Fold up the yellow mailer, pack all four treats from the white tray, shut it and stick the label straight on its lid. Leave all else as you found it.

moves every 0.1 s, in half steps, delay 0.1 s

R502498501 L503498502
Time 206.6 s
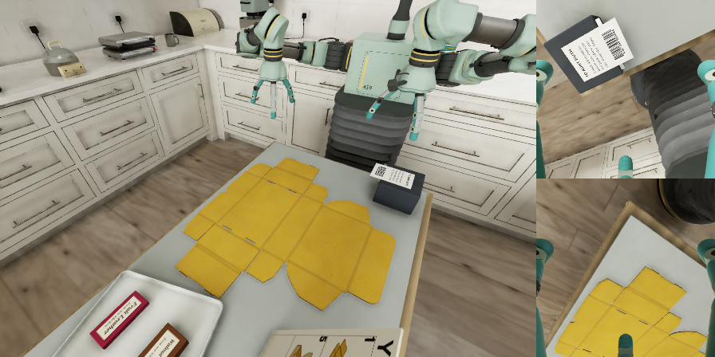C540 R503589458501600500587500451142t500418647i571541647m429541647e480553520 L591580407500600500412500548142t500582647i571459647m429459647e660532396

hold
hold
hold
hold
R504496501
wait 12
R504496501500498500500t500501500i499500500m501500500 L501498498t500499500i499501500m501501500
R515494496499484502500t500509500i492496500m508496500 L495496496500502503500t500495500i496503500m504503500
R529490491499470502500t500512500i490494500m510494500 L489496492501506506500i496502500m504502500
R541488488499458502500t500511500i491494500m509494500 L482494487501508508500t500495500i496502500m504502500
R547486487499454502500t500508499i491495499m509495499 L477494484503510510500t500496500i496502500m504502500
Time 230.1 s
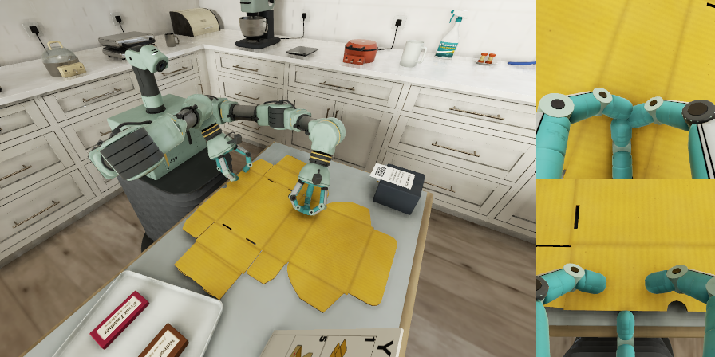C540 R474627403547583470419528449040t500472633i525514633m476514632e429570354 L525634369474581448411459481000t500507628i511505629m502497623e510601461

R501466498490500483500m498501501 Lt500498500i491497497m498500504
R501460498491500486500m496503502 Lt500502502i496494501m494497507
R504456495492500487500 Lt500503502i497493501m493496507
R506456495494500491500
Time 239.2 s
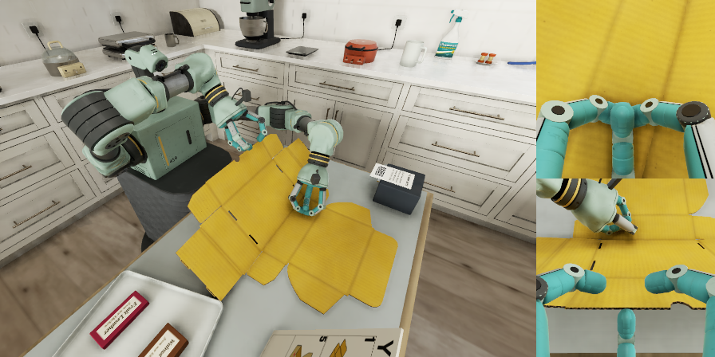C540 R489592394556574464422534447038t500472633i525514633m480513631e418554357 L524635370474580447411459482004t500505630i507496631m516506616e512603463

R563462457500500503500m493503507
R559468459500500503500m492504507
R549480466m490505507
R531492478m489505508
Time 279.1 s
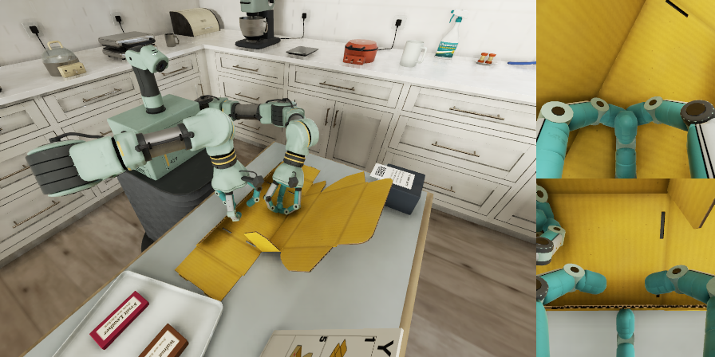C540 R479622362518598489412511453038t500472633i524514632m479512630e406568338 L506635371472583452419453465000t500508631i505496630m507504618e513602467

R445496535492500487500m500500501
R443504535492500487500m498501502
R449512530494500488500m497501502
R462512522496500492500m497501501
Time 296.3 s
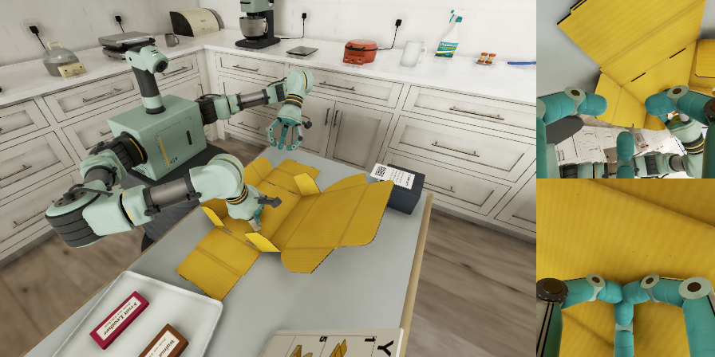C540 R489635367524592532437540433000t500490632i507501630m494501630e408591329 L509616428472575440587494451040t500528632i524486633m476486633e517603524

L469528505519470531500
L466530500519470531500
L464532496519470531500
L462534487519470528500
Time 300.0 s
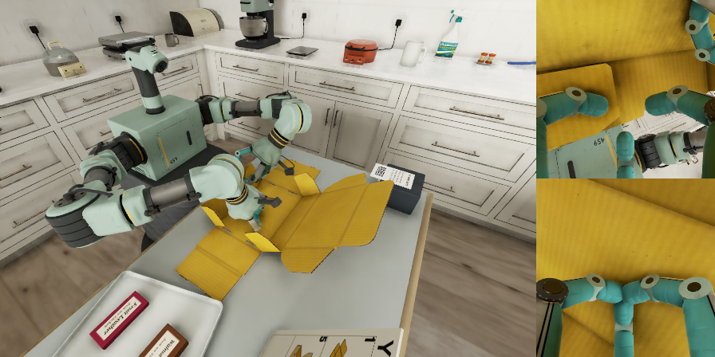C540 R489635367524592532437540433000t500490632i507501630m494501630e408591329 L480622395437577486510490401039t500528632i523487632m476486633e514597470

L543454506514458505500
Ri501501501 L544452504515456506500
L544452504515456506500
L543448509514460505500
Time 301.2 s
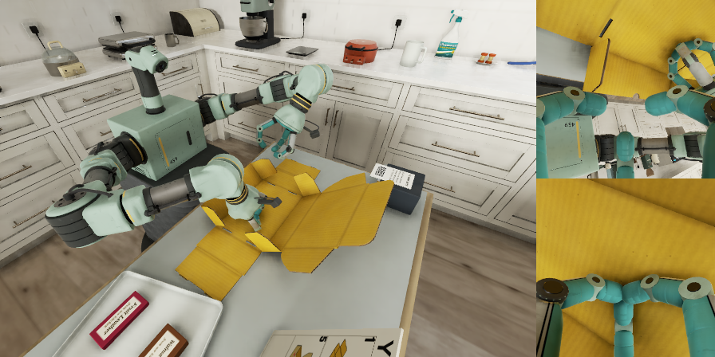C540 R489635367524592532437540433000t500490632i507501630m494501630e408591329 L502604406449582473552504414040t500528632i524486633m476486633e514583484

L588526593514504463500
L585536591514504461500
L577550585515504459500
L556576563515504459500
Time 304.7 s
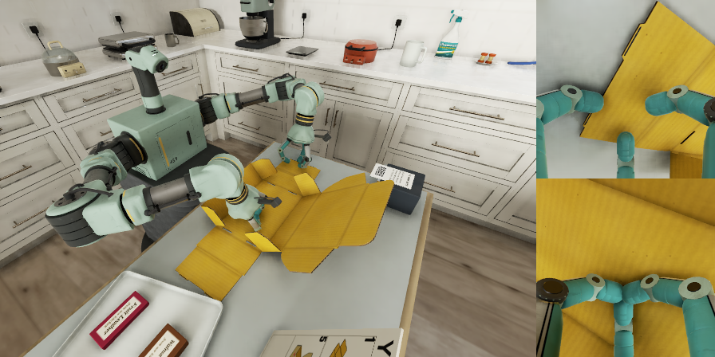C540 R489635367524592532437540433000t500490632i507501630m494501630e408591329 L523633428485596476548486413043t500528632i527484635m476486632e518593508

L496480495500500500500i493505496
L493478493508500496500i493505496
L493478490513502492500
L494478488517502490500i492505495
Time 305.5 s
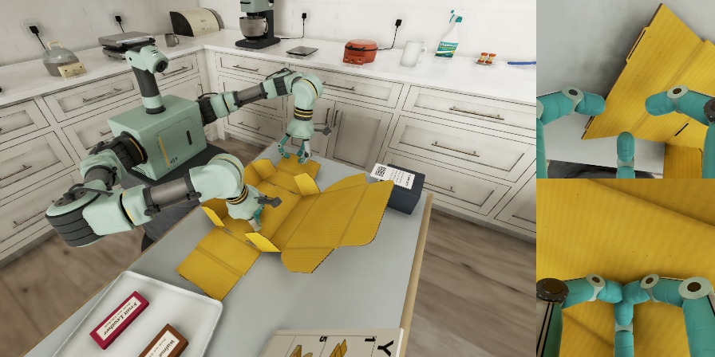C540 R489635367524592532437540433000t500490632i507501630m494501630e408591329 L523626427490598484547491412041t500528632i525485632m476486632e516585503

L488482482516500492500i492505497
L497498493506500499500
L506518509495502504500
L516532526483500510500i494504498
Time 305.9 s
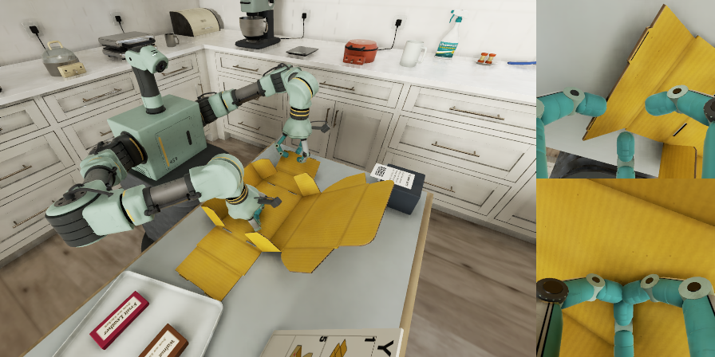C540 R489635367524592532437540433000t500490632i507501630m494501630e408591329 L521623425496600493547496412040t500528632i524486631m476486632e514579497

L521536532477500515500
L519530531472500519500i496503499
L516524526469500519500
L512520521469500519500i503498502
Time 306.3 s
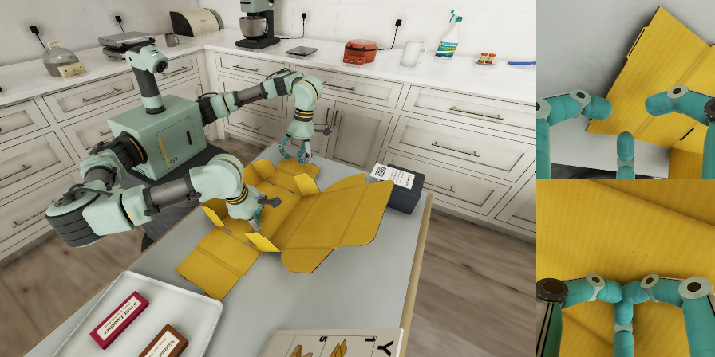C540 R489635367524592532437540433000t500490632i507501630m494501630e408591329 L524629429489598482548489413036t500528632i519489630m476486632e517587506

L509516514473500517500i505497502
L507510507482500512500i505497502
L503504502
hold
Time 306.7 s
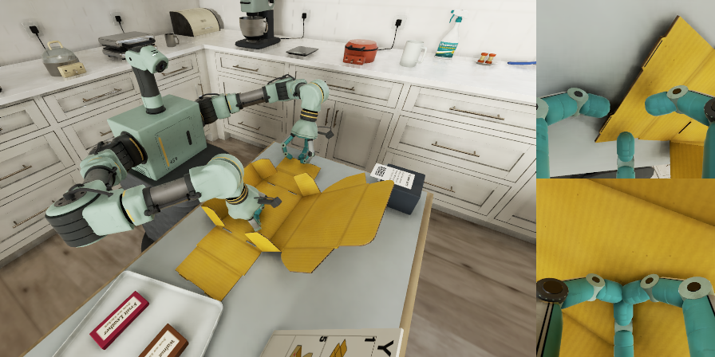C540 R489635367524592532437540433000t500490632i507501630m494501630e408591329 L525632431479592467549480415039t500528632i522487632m476486632e518596515

Rm501499501
Li501499500
hold
L496502495
L488506482
L483502475
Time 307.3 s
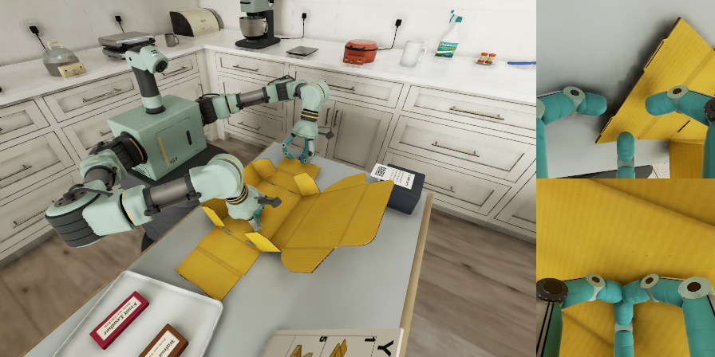C540 R489635367524592532437540433000t500490632i507501630m494501630e408591329 L525632432479591466549480415041t500529632i524486632m476486632e518597516

L485490477
L488476482
L492464487503500500500
L492460484504500498500
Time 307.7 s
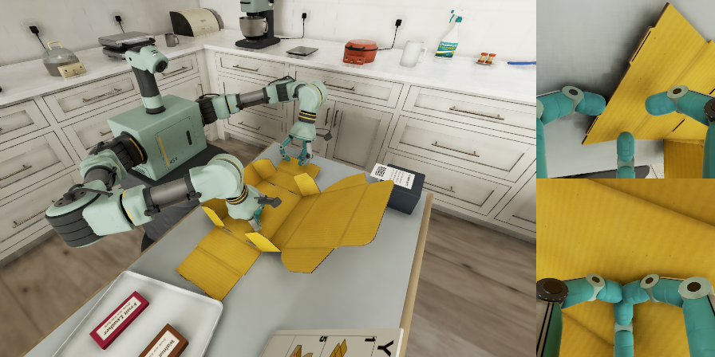C540 R489635367524592532437540433000t500490632i507501630m494501630e408591329 L523631428479592466549480415042t500529632i526485633m476486632e518596513

L490458483505500496500i497501500
L488460482505500496500i497502500
L487460481505502496500i496502500
L486462478507502497500i496503499
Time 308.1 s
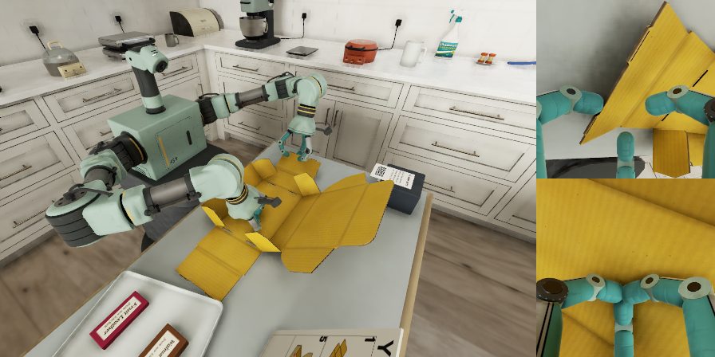C540 R489635367524592532437540433000t500490632i507501630m494501630e408591329 L522624426480593468549481415043t500529632i527484633m476486632e518591509

L486464478507500497500i495503499
L486466475507500497500
L484468474505500496500
L483468473505500496500
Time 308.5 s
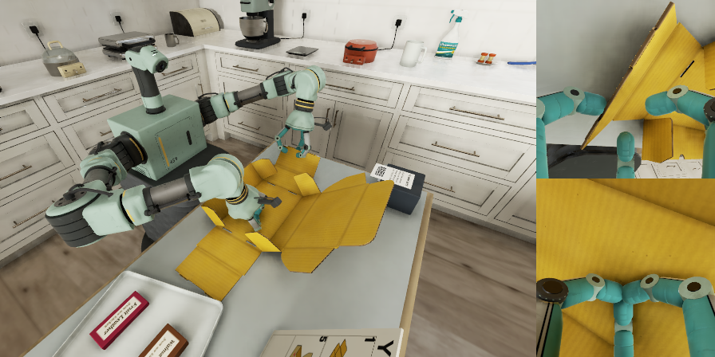C540 R489635367524592532437540433000t500490632i507501630m494501630e408591329 L520618422482594471549483414040t500529632i524486633m476486632e516586504

L481470472505500496500
L481474469505500496500
L480476466505500496500
L479480465507498497500
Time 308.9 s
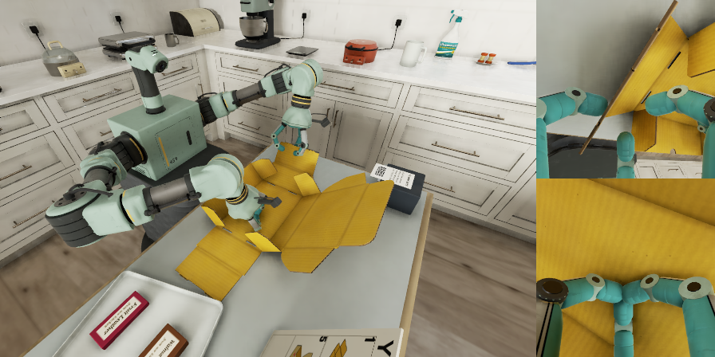C540 R489635367524592532437540433000t500490632i507501630m494501630e408591329 L517613418484595474548485414040t500529632i523487633m476486632e514581498

L481480464507490500500
L481478462509482501500i499501499
L483478458510472503500
L480478453512472501500
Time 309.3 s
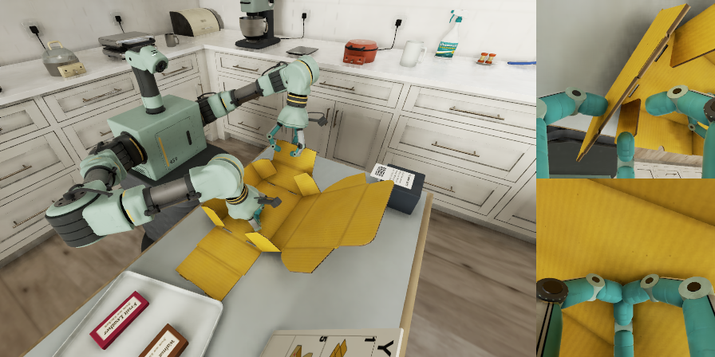C540 R489635367524592532437540433000t500490632i507501630m494501630e408591329 L513610412485596477552488415040t500529632i523487632m476486632e512577490

L474480444511476498500i500500501
L469484438508482499500
L465486435506484499500
L465490435500484503500
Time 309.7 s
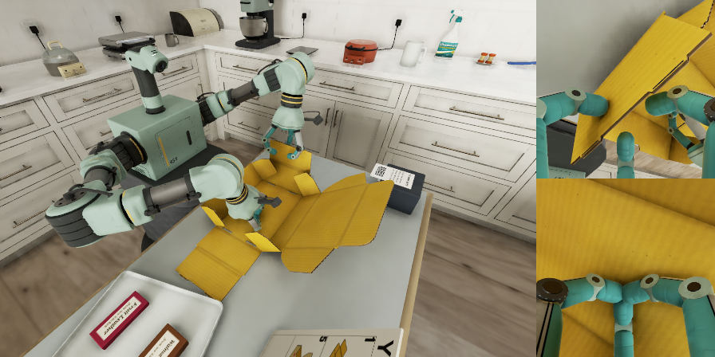C540 R489635367524592532437540433000t500490632i507500630m494501630e408591329 L509606403488598482563493423040t500528632i524487633m476486632e508572480

L465494435498484506500i500500499
L466500438494484508500i500500499
L468502442493484510500
L480500466490494507500
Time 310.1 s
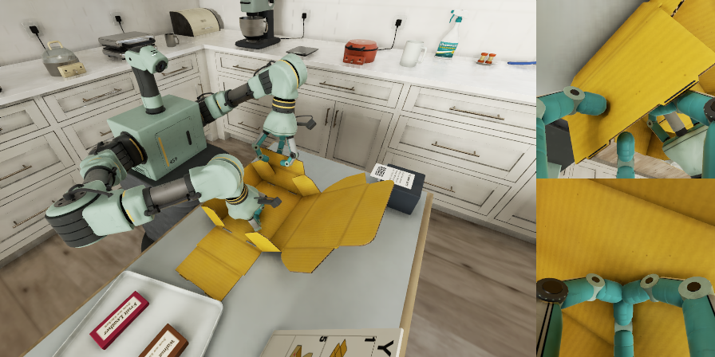C540 R489635367524592532437540433000t500489632i507500630m494501630e408591329 L503605392488597481571495429041t500528632i525486633m476486632e504571469

L497494500486512502500
L513486534483528500500t500499500i497500499
L521482552481538496500
L525482558481540496500
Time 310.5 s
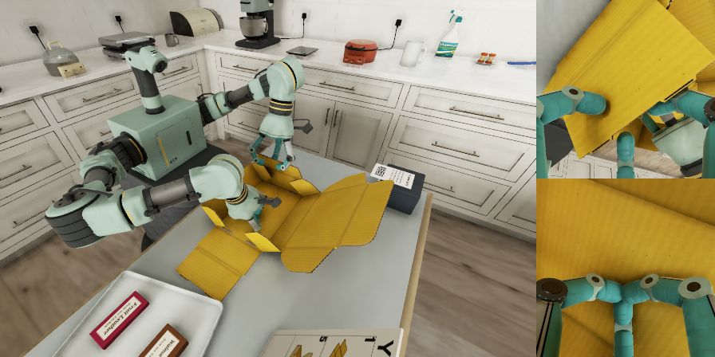C540 R489635367524592532437540433000t500489632i507500630m494501630e408591329 L501605390485596475569492428041t500528632i525486632m476486632e505573470

L525486558480538498500
L533494563476528502500
L542504572472516512500i499501500
L549516580467506518500
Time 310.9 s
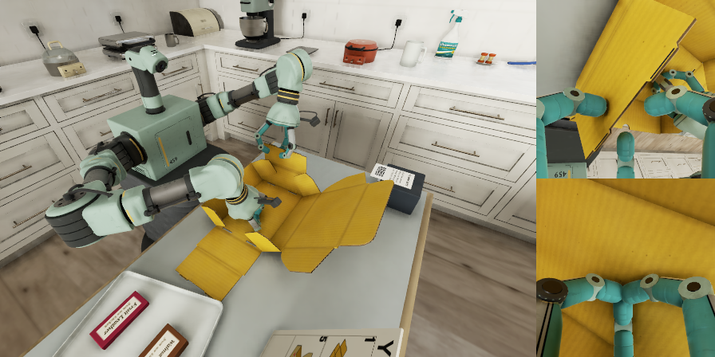C540 R489635367524592532437540433000t500489632i507500630m494501630e408591329 L505602399480592467551481416040t500528632i524486632m476486632e510576482

L548522577464502523500i500501500
L544526569464500523500i501500500
L540526564462500525500
L544516569470500521500
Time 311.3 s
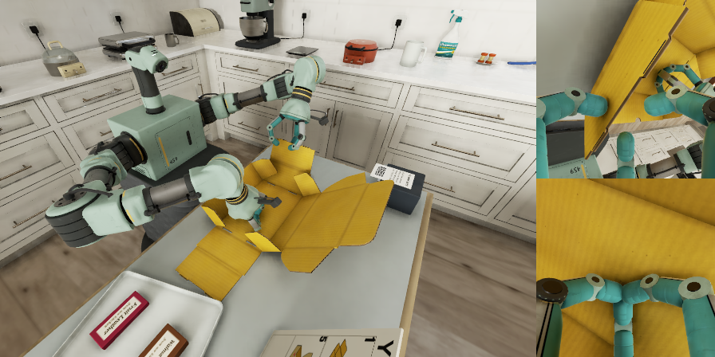C540 R489635367524592532437540433000t500489632i507500630m494501630e408591329 L513605411469581450552470420039t500528632i523486632m476486632e517589501

L551498579479500515500
L554492589490500507500
L552504595
L542526585t500506503i507496506m493496506
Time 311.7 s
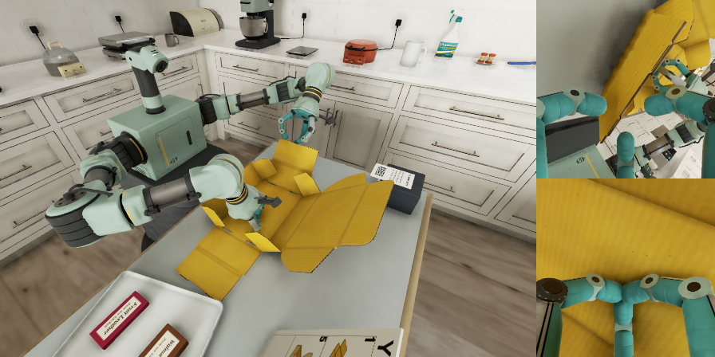C540 R489635367524592532437540433000t500489632i507500630m494501630e408591329 L520606424462570439555464424040t500527632i524486632m476486632e518599515

L521544562t500511509i513492513m487493513
L506544536t500514513i512493512
Lt500510509
hold
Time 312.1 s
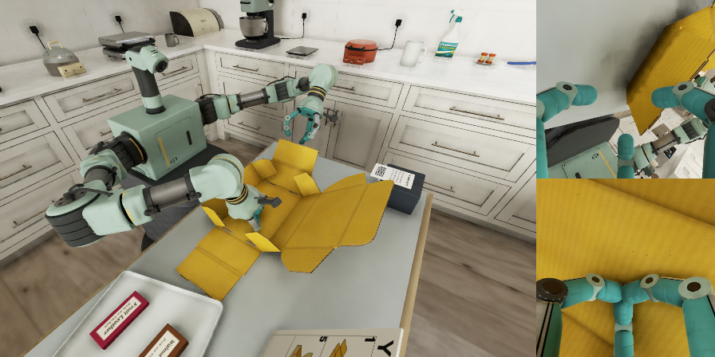C540 R489635367524592532437540433000t500489632i507500630m494501630e408591329 L525611435462569439555464425064t500538641i536479643m464480644e517602525

hold
hold
hold
hold
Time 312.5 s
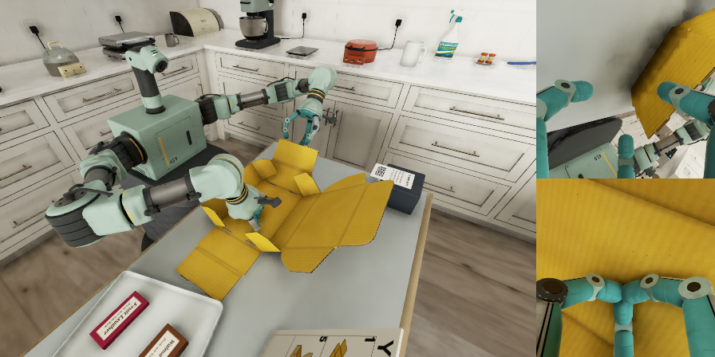C540 R489635367524592532437540433000t500489632i507500630m494501630e408591329 L525613436462570439555464424070t500543645i537478645m463479645e517603526

hold
L500500497
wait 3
L498484479504500498500t500496496i496502495m504502495
L495470459509500494500t500492492i489506487m511506487
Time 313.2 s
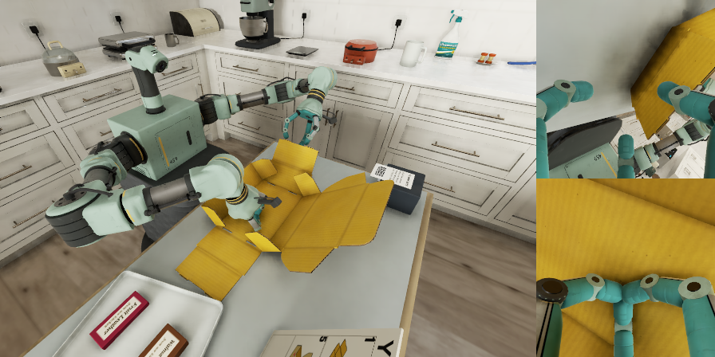C540 R489635367524592532437540433000t500489632i507500630m494501630e408591329 L525613436462570439555464424070t500543645i537478645m463479645e517603526

L490456439513500492500t500488488i490506488
L488454432514500491500t500489491i491506492m509505492
L485460432515500489500i491505498m509505498
L485472435515500489500i495503500m505503500
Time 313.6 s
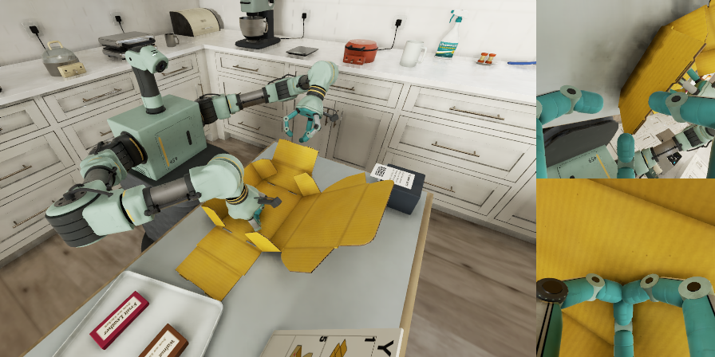C540 R489635367524592532437540433000t500489632i507500630m494501630e408591329 L524607428464574443554467422045t500530634i526485633m474485633e518597516

L486498448515500489500t500498500i495503500m504502500
L487520463514500491500t500495500m503502500
L489536475514500491500t500496500i499500500m501500500
L490536480512500494500t500495498i496502497m505502497
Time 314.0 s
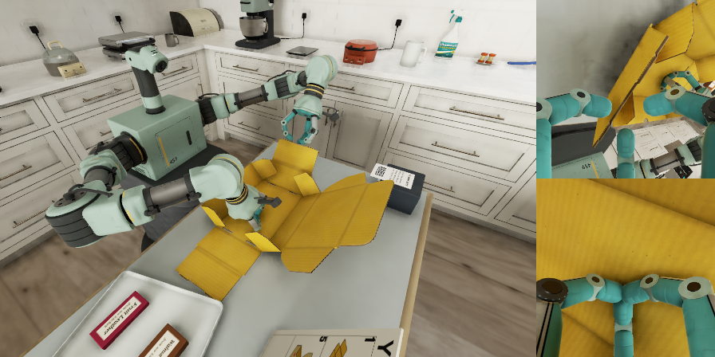C540 R489635367524592532437540433000t500489632i507500630m494501630e408591329 L522606419469581451552471419032t500526633i520489633m480489633e518590506

L491528486508500496500t500498500i499501500m501501500
Lt500498499i496503498m504503498
L498504499501500498500t500495497i491505495m508505495
Lt500499500i498501500m502501500
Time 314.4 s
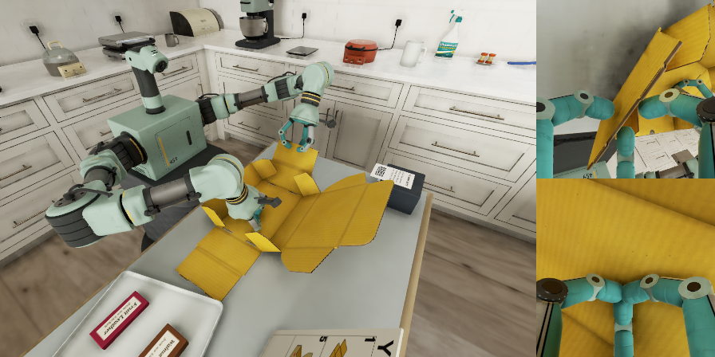C540 R489635367524592532437540433000t500489632i507500630m494501630e408591329 L520611416471585455551474418025t500522632i517490632m483490632e518591503

Lt500494497i493504496m507504496
Lt500498503i499500504m501500504
Lt500497502i499501503
Lt500498502i499501503m501500503
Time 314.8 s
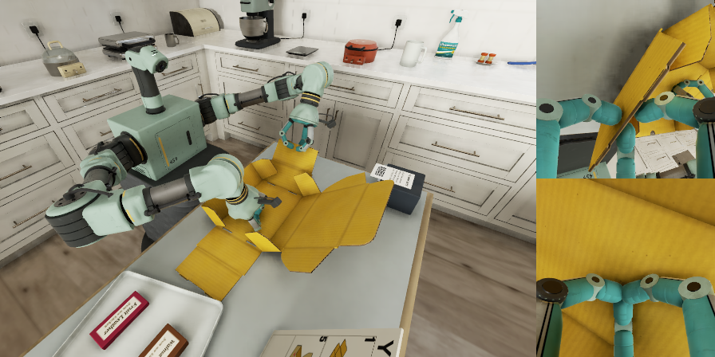C540 R489635367524592532437540433000t500489632i507500630m494501630e408591329 L520611416472585455550473418011t500516630i511494629m489494629e518590503

Lt500496501i497502501m503502501
Lt500495500i496502500m504503500
Lt500495500i499500500m504503500
Lt500495500i501500500m505502500
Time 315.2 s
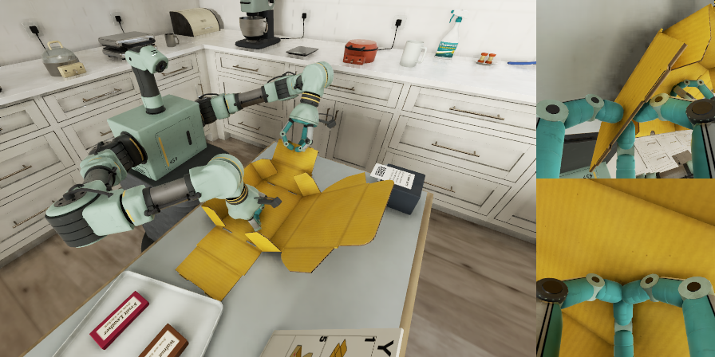C540 R489635367524592532437540433000t500489632i507500630m494501630e408591329 L520611416472585455550473418007t500513633i510495633m490495633e518590503

Lt500501500m505502500
Lt500496497i492505495m507503495
Lt500490492i483510487m514508486
Lt500483487i476513478m521511477
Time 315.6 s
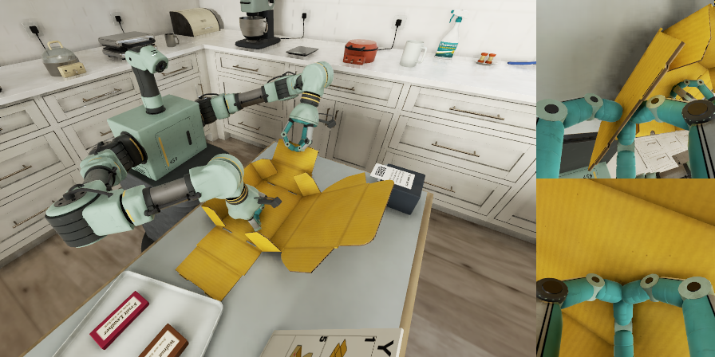C540 R489635367524592532437540433000t500489632i507500630m494501630e408591329 L520611416472585455550473418004t500510632i510494633m494497634e518590503

Lt500484487i477513477m521510477
Lt500484487i476514477m521510478
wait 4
L500498503
hold
hold
L496496495512500494500
L491494489525500486500
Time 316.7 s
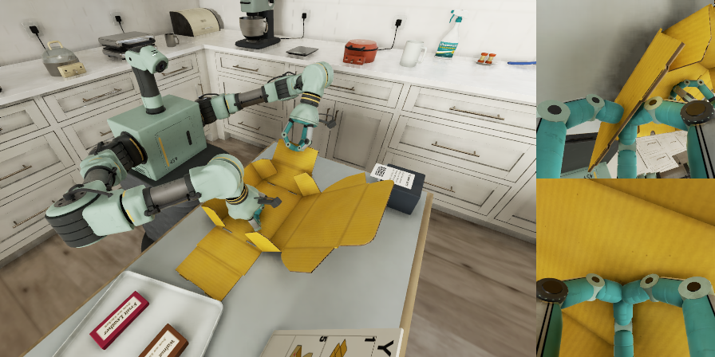C540 R489635367524592532437540433000t500489632i507500630m494501630e408591329 L520611416472585455550473418000t500508631i509495633m495499632e518591503

L487492481535500479500
L485494477538500475500
L485500477540498475500
L485506477540498475500
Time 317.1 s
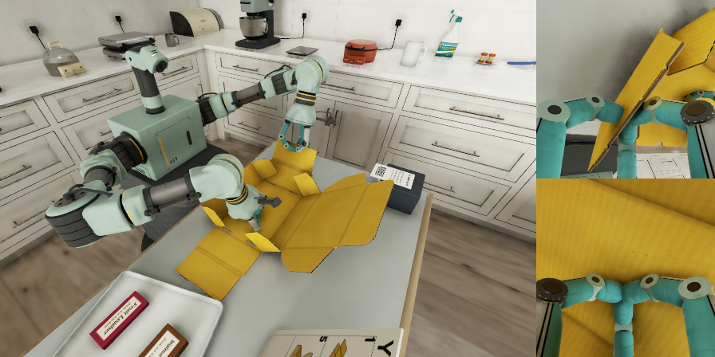C540 R489635367524592532437540433000t500489632i507500630m494501630e408591329 L518610414482594472548483414000t500508631i509495633m495499632e515582495

Rm501499501 L484512474540500475500
L481516472540500475500
L479520468540500475500
L479524465540500475500
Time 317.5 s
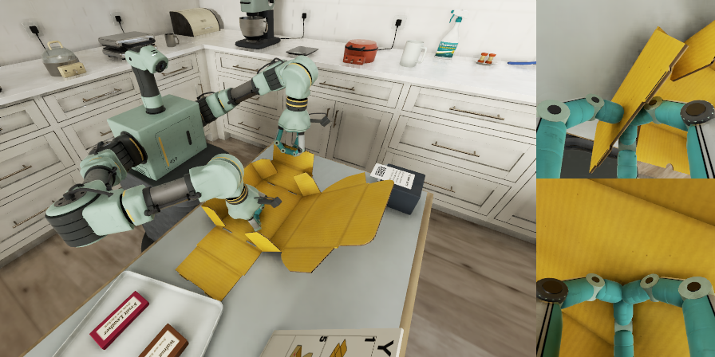C540 R489635367524592532437540433000t500489632i507500630m494501630e408591329 L516611411497600494547496412000t500508631i510495632m495499632e508572482

L479528465539500477500
L479532468539500477500
L482532470535500479500
L483530473531500481500
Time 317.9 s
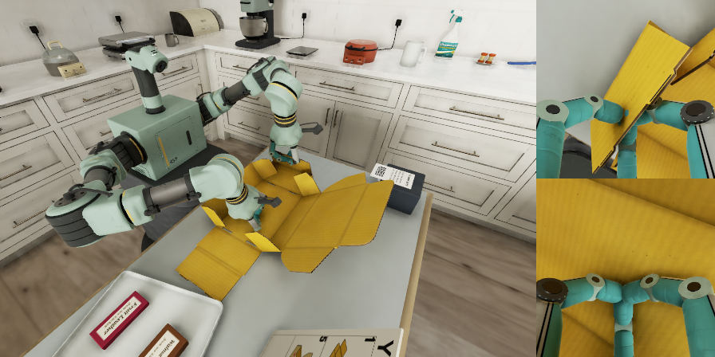C540 R489635367524592532437540433000t500489632i507500630m494501630e408591329 L514614406511598517548510413001t500508631i510494632m495499632e499566467

L487522481522500486500
L493512490509500494500i475514478
L502498501491500506500t500492492i482510486m513505486
Rm502500501 L507486510478500514500t500506498i498501496m496496496
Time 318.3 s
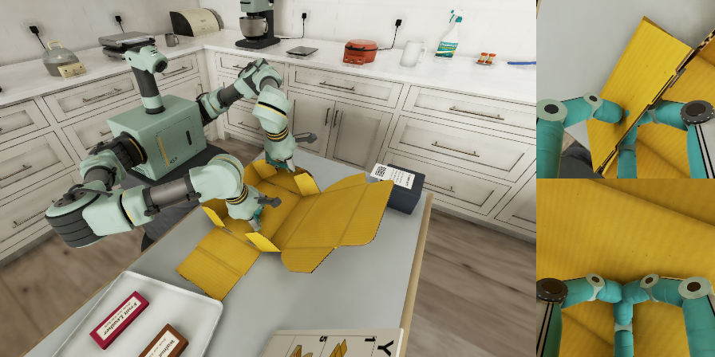C540 R489635367524592532437540433000t500489632i507500630m494501630e408591329 L512617404519594530549517414002t500508632i511494632m495499632e492565456

L510478517472500519500t500516502i510494501m484489500
L513474519469500519500t500519503i512493502m482487501
L515472521470500521500i513492503m484489503e545516567
L515470523472500519500t500502500i506496502m496497501
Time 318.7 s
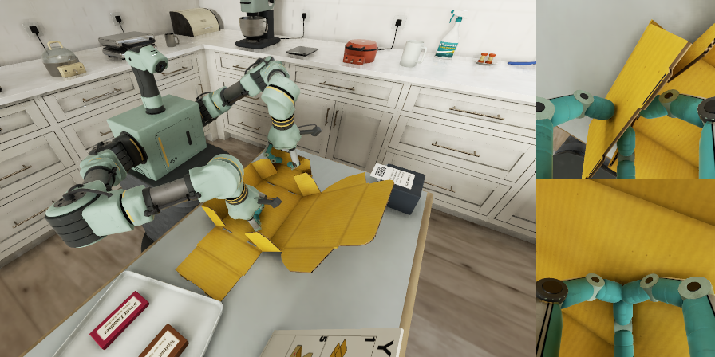C540 R489635367524592532437540433000t500489632i507500630m494501630e408591329 L513613406510598515547509412030t500525633i520489632m481489632e497565464

L515468523472500519500t500504500i506496500m495497500
L512466521470500518500i503498500m497498500
L509456514473500517500t500504499
L506446509475500517500t500501499
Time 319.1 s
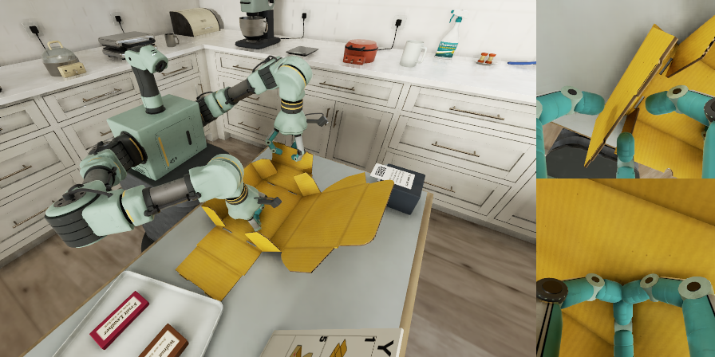C540 R489635367524592532437540433000t500489632i507500630m494501630e408591329 L515608409499600498547499412043t500529633i526485633m475485632e504568475

L506442512477506515500
L506446519472512514500t500504502i505498504m495497504
L513462534471520513500t500508508i508495511m491495511
L516480546469524515500t500511512
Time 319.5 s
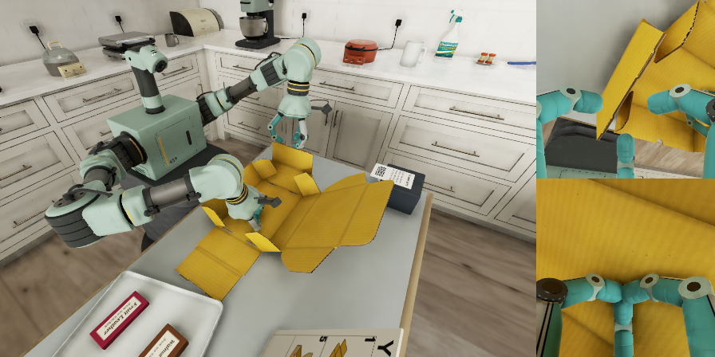C540 R489635367524592532437540433000t500489632i507500630m494501630e408591329 L516599411490598484544490411049t500532634i529484635m472483635e506567482

L517496552469528512500i507496508m493496508
L516506553467530511500
L511516550469530509500t500502502i502499502
L505524548467530508500t500501500
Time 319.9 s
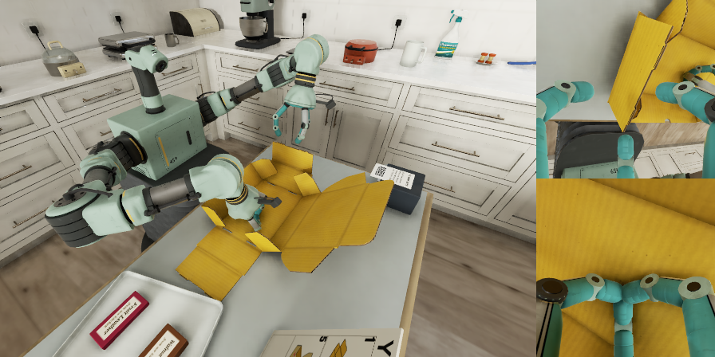C540 R489635367524592532437540433000t500489632i507500630m494501630e408591329 L518598419480593469530475408069t500541645i537478645m463478645e511573495

L500534542465528507500t500501500
L495540538464528506500t500501500
L491544536464526506500
L490544535464526506500
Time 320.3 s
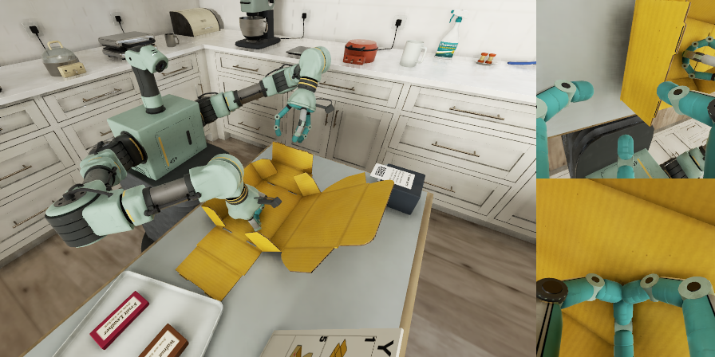C540 R489635367524592532437540433000t500489632i507500630m494501630e408591329 L518603425470584455516458411070t500543645i537478646m462478645e516585509

L490544535464526506500
L491544536465526504500
L493544534465524504500
L492540531468522504500
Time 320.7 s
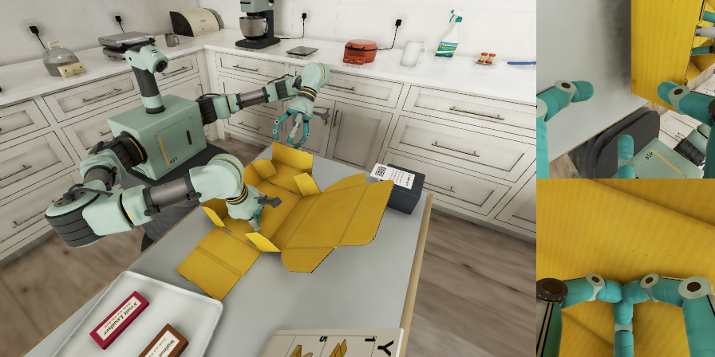C540 R489635367524592532437540433000t500489632i507500630m494501630e408591329 L516610431460572444504440420070t500543645i537478646m462478645e517599521

L495528521478516504500
hold
L499504502
hold
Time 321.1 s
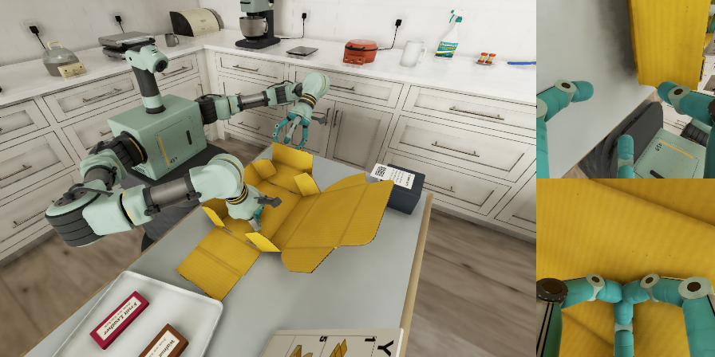C540 R489635367524592532437540433000t500489632i507500630m494501630e408591329 L514615434454564439499431428070t500543645i537478646m462478645e517607528

L500500500500500500500
hold
R501516506t500501500i503502501m499501501
R501490506t500493501i511507503m491506503
R500464503507506507500t500484501i520512503m481511503
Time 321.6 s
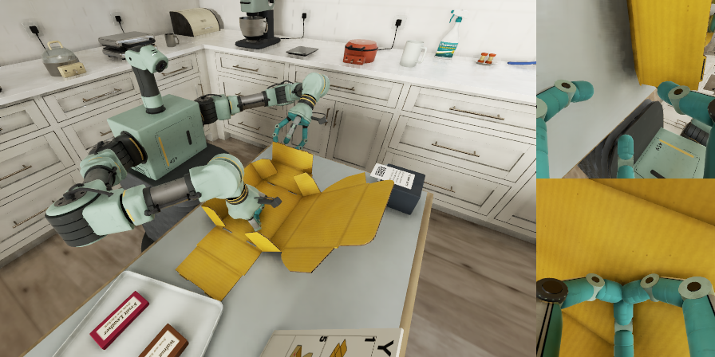C540 R489635367524592532437540433000t500489632i507501630m494501630e408591329 L514615434454564439498431428070t500543645i537478646m462478645e517607528

R500442497506520509500t500481502i522513503m479512503
R496432492506534512500t500488501i515510501m486508500
R493438490503542512500t500495500i505505500m494504500
R494452488502544514500m499502500
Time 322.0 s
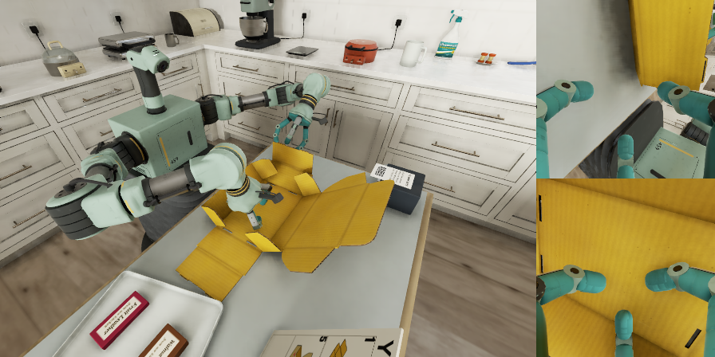C540 R490627367522592532427538442043t500471634i528514632m474513633e409586330 L515615434454564439499431428070t500543645i537478646m462478645e516607528

R495458486502544514500t500501499i498500500
R496460485502544514500m501500500
R495460486502544514500m501500500
R495460486502544514500i499500500
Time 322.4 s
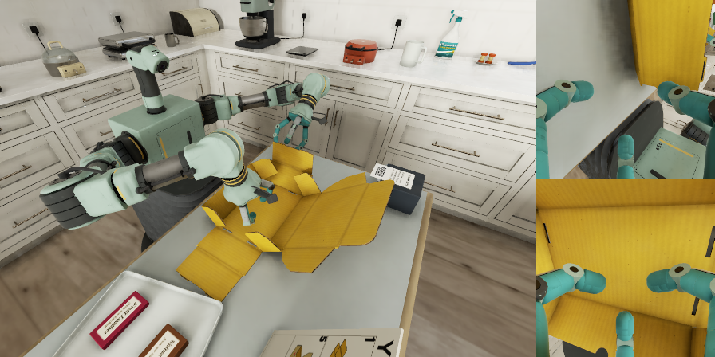C540 R489620364523593528412532464043t500471633i527514632m474514633e408581332 L515615434454564439499431428070t500543645i537478646m462478645e516607528

R495460489504544515500i499500500m501500500
R495462486502544514500i499500500
R496466485502544514500i499500500
R494468481501544513500i499500500m501500500
